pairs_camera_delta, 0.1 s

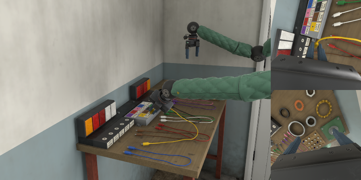R 429 -257 1962, 3 95 30, 74 -22 63, 110. L 88 105 1325, -36 52 78, 76 64 -8, 13. Camera 604, -3 -95 -30

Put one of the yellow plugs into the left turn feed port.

R: position x=+0 y=+0 z=+0 rotation rx=+0.0 ry=+0.0 rz=+0.1 | L: position x=-14 y=-10 z=+37 rotation rx=+9.5 ry=-10.3 rz=-21.2 grip=-12
